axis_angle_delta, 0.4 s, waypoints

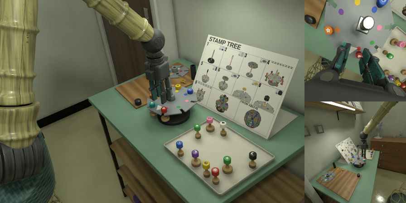R 633 -190 145, 0 1 -100, 8 -100 -1, 35. Base. Camera -14 -983 779, 51 67 -54, 73 -67 -15

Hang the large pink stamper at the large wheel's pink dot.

position: 6.4 -14.5 -1.8; rotation: -0.87 -0.10 -0.49 0.1; gripper: 4.0
base: 0.0 0.0 0.0
